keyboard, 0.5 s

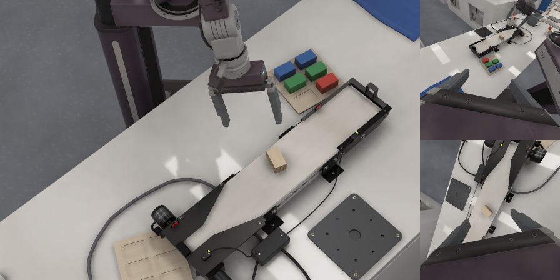R 13 1299 854, 21 94 -25, -96 26 15, 110. L 224 1201 1386, -10 68 -72, -98 5 18, 110. Camera 1518, -5 85 52, 100 6 0

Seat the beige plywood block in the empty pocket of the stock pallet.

R> d29 f34 w1 k8 q17 j7 x38
